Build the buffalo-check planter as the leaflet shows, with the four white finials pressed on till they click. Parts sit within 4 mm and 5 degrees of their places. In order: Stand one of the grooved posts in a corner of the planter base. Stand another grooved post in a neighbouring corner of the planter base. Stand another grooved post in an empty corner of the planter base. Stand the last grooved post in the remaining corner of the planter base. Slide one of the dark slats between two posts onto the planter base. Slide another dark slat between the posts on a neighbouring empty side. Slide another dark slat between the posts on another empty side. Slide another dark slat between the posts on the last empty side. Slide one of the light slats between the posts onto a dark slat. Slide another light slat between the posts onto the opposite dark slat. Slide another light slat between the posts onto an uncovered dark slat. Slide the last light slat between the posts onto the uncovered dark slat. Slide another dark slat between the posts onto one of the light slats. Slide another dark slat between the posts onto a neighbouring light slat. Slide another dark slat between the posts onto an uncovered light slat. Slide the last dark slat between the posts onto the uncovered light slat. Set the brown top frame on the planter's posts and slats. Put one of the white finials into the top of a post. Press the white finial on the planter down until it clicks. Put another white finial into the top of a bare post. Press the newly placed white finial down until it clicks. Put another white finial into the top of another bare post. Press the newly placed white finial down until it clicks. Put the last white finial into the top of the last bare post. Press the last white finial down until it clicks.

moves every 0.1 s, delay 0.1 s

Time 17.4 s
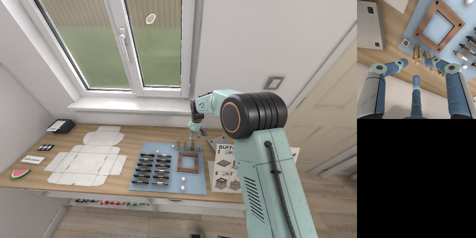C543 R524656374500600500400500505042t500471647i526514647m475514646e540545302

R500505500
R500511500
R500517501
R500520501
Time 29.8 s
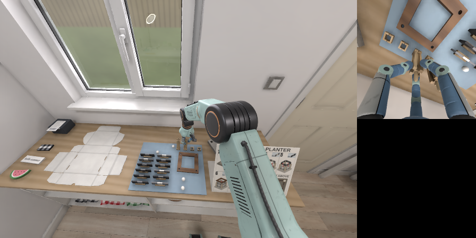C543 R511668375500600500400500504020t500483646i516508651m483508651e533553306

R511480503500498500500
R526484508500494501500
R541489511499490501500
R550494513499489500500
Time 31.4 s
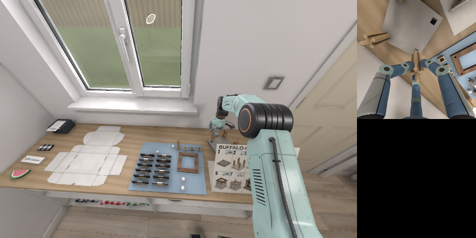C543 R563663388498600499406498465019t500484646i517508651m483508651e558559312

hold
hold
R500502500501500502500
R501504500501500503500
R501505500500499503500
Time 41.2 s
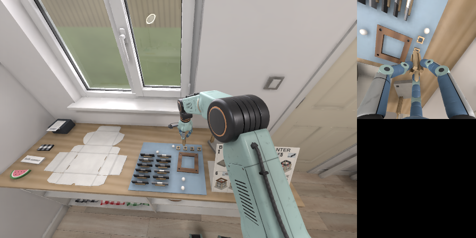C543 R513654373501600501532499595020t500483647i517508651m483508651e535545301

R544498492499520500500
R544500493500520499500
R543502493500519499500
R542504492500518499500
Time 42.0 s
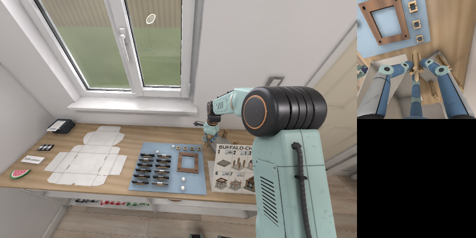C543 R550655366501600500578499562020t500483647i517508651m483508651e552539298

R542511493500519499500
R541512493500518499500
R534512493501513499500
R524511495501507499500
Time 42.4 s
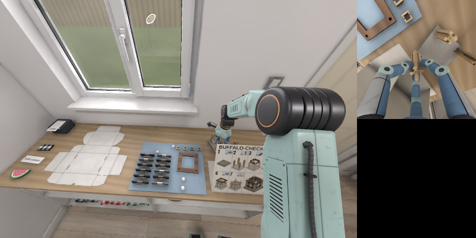C543 R568660363502600499592498539020t500483647i517508651m483508651e560540298

R514507498
hold
R500500500
hold
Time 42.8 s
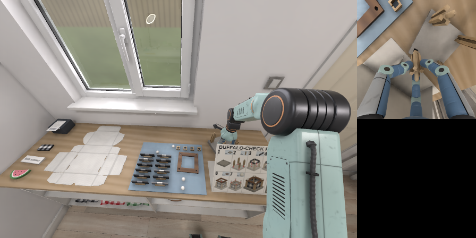C543 R573663362503600500594497535020t500483647i517508651m483508651e561541299

hold
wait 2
R500503500
R500507499501500500500
R500510499
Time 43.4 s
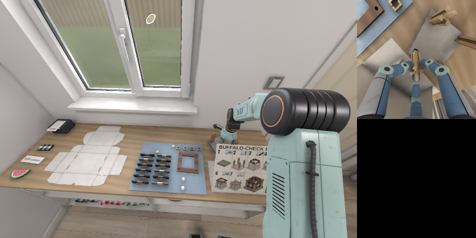C543 R573664362503600500594497535020t500483647i517508651m483508651e561541299

R500510500
R500512500
R500513500
R500511500
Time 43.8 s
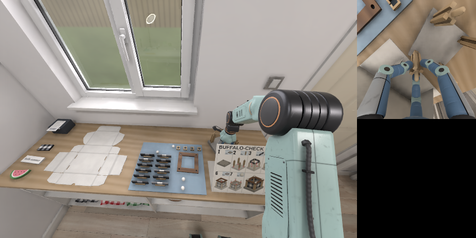C543 R573669362503600501594497535020t500483647i517508651m483508651e562544301

R500507500
R500503500
hold
hold
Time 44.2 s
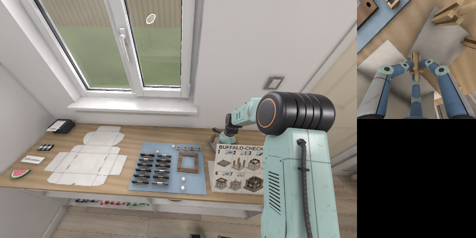C543 R573671362503600501594497535020t500483647i517508651m483508651e562545302

Rt500499500i494498498m505498498
R500500500t500499500i499500500m500499500
R500495500t500498500i502501500m498501500
R500488500t500496500i504502500m497503500
R500480500t500490499i511507497m490507497
R500475499t500487500i512508496m489508496
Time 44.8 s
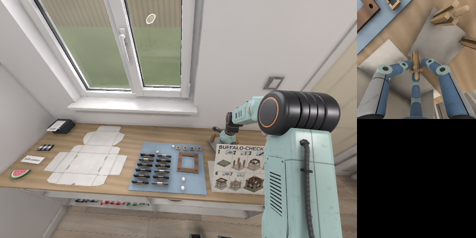C543 R573666362503600501594497535030t500478647i521510651m480511651e562542300

R500477500t500493500i507506497m493505497
R500483500t500498500i501502498m498502498
R500492500m501500499
R500497500i498499499m502499499
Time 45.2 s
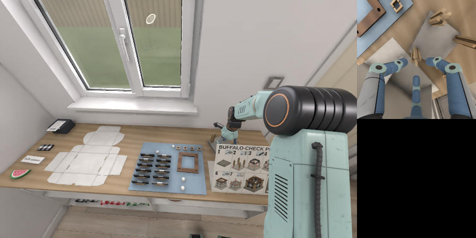C543 R573659362503600501594497535045t500470647i527515647m473515647e561538297

hold
hold
R497491500500499501500t500505500i495498500m505498500
R492482499500498501500
R478478497500493500500t500505500i495498500m504498500
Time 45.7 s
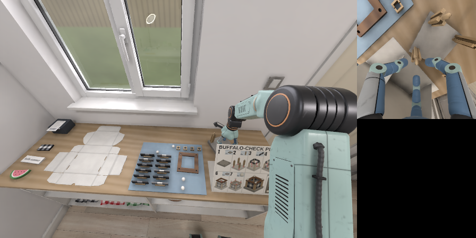C543 R572656362502600501593498536039t500473647i524514647m476514647e560536295

R464481495500487500500t500505500i495497500m504497500
R453489495499484500500t500502500i498498500m502499500
R449497494499483500500t500506497i491495496m509495496
R448503494499483500500t500502500i498499500m503499500
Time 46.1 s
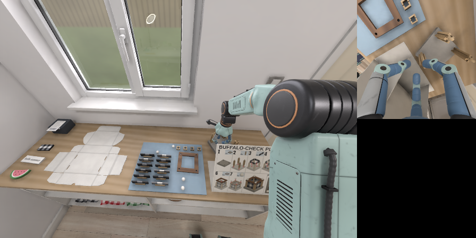C543 R556650360502600501585498553029t500478646i519511647m480511647e552532291

R447506494500483501500t500509497i489494495m511494495
R447509494500483501500t500516493i481489488m519489489
R449511494499483501500t500498501i501501501m498501501
R449513494499483501500i509505505m491505505
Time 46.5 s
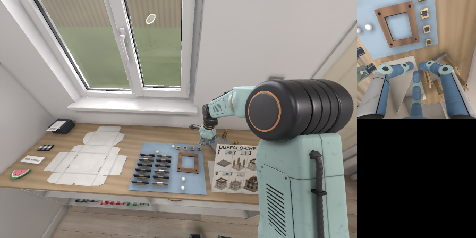C543 R533652357502600501568498573000t500490642i506503640m494503640e542533292

R450515494500483501500
R450516494500483501500
R450517495499483501500
R450518495500483501500
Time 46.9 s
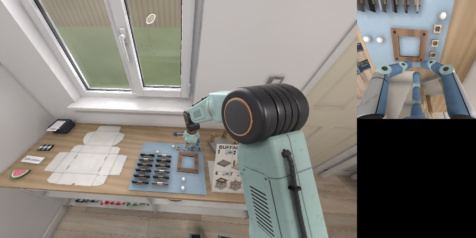C543 R511659355501600500547499588023t500480646i517510646m483510646e532538295

R451520494500483501500
R451521494500483501500
R452523494500483501500
R455525495500483501500
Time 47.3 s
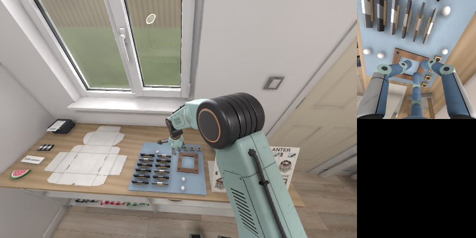C543 R490668352501600500523500597024t500480646i517510647m483510647e520546297

R459527495500484501500
R470525497500491501500
R482520498500497500500
R492512499
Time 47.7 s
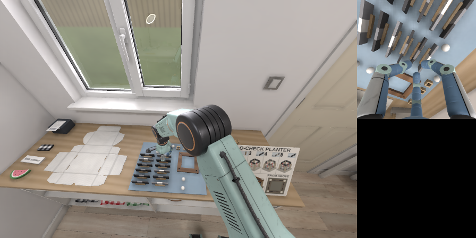C543 R475679350500600500506500600024t500480646i517510647m483510647e511556300

hold
hold
hold
hold
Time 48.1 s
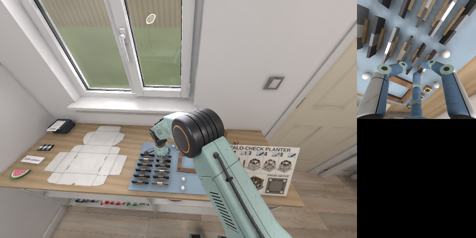C543 R473681350500600500505500600024t500480646i517510647m483510647e510557300

R500505500
R500510500
R500514500
R500516500
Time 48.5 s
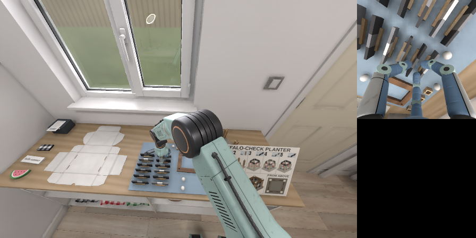C543 R473684350500600500505500600024t500480646i517510647m483510647e510559301

R500515499
R500512500
R500506500
hold
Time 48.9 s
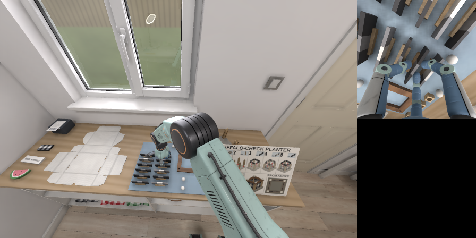C543 R473689350500600500505500600024t500480646i517510647m483510647e509563303

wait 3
Rt500504500i496498500m504497500
hold
Rt500504500i495497500m504497500
Rt500504500i495497500m505497500
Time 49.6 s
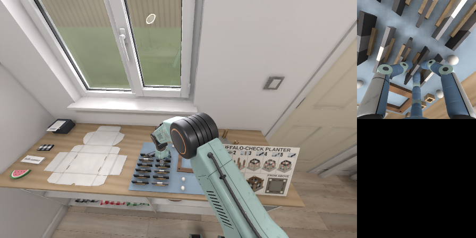C543 R473689350500600500505500600017t500483646i514508647m486508647e509563303

Rt500504500i495497500m505498500
Rt500504500i495497500m505498500
Rt500499500i495497500m505497500
Rt500499500i495496500m501499500
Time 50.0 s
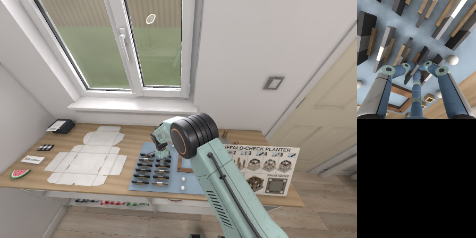C543 R473689350500600500505500600008t500486647i509506647m490506647e509563303

Rt500502500i498498499m502498499
Rt500517492i481489486m519489487
Rt500530480i467480467m533480468
Rt500537470i461476451m540476452
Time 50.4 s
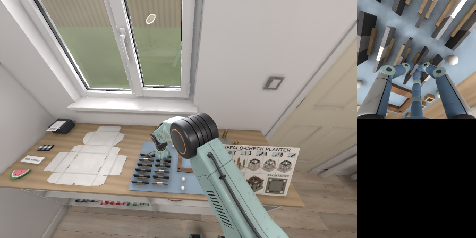C543 R473689350500600500505500600002t500487647i505504646m494504646e509563303

Ri462477453m538477454
Rt500535472
hold
Rt500534473
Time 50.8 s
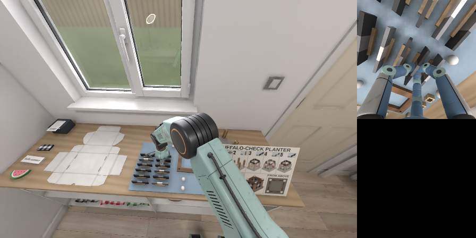C543 R473689350500600500505500600000t500489645i504504645m495504645e509563303

hold
R501494500
R501484500
R509474502500503501500
R521465506500507500500
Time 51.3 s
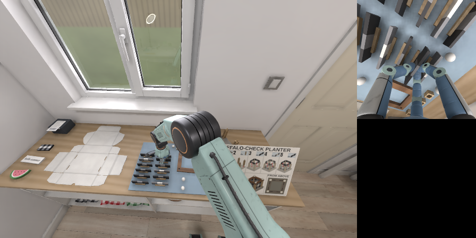C543 R475683350500600500507500600000t500489645i504504645m495504645e511558301

R533464510500510500500
R541469512500513500500
R546474513499514500500
R547478514499514499500
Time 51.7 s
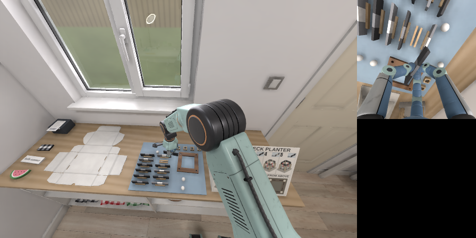C543 R491669355499600500525500597000t500489645i504504645m495504645e522547299

R549481515500514499500
R550483515500514500500
R550484514500514500500
R550486514500514499500
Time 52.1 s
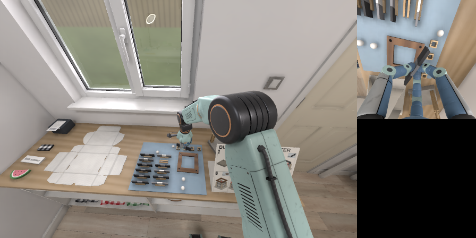C543 R512662361499600500545500590000t500489645i504504645m495504645e534542299

R551487515500515499500
R551489515500514499500
R551489515500514499500
R551490515500514500500
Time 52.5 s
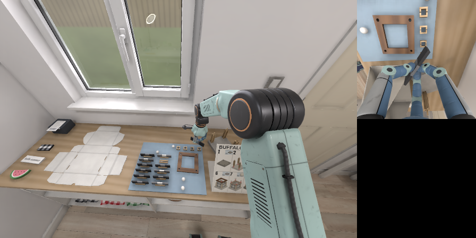C543 R535656368500600500563500578000t500489645i504504645m495504645e545541299

R552491515500514500500
R551493515500514499500
R552494515500514499500
R552495515500514499500
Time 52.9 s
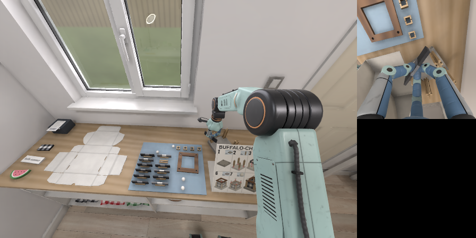C543 R557653374500600500578500563000t500489645i504504645m495504645e555543301

R552495515500514500500
R552497515500514500500
R552500515500514499500
R551503515500513499500
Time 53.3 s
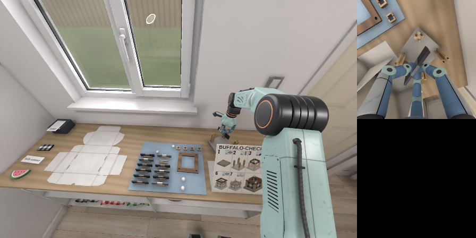C543 R580652381500600499589501545000t500489645i504504645m495504645e565550305

R543507512500510499500
R531511509
R517510505
R506505502
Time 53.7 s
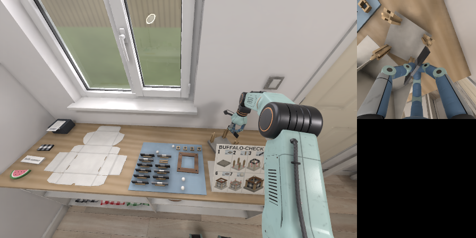C543 R594656385500600499593500537000t500489645i504504645m495504645e572558309

hold
hold
hold
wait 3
R501508501
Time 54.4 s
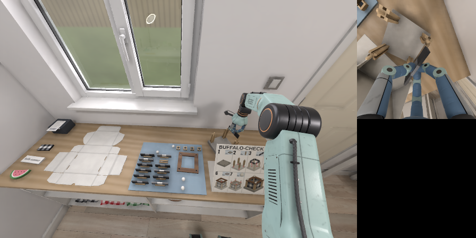C543 R594656385501600499593500537000t500489645i504504645m495504645e572558309

R501514502
R501515501
R501512501
R500511500
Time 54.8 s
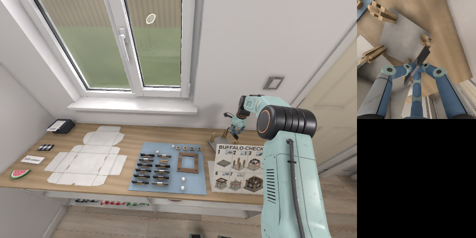C543 R595662386501600499593500537000t500489645i504504645m495504645e573562310

R500510500
R500511500
R500513500
R500521500
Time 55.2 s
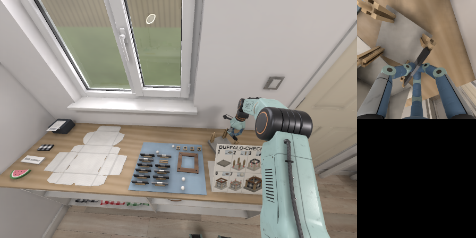C543 R595667386501600499593500537000t500489645i504504645m495504645e573564312

R500528500
R500531501
R500531500
R500526500
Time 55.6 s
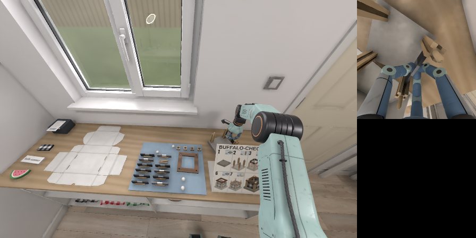C543 R595679386500600499593500537000t500489645i504504645m495504645e574572314

R500519500
R500513500
R500508500
R500504500
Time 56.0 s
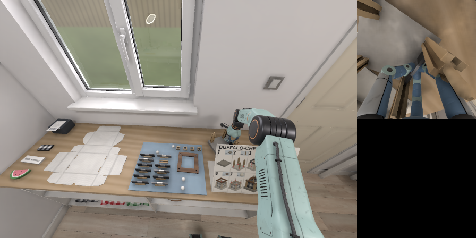C543 R595686386501600499593500537000t500489645i504504645m495504645e574576316

hold
hold
Rt500519489i477485481m523486481
Rt500501500i499500500m501500500
Rt500498500i502501500m498501500
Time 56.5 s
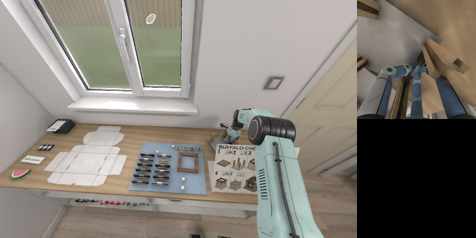C543 R595686386501600499593500537000t500489645i505505645m495505645e575576316

Rt500496500i503502500m497502500
Rt500492500i509504500m492504500
Rt500491500i509504500m491503500
Rt500494501i508503501m492503501
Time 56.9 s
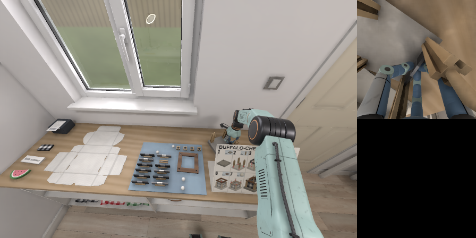C543 R594686386501600499593500537013t500482646i510508646m490508646e575576316

Rt500500501
hold
Ri502500500
Rm499500500
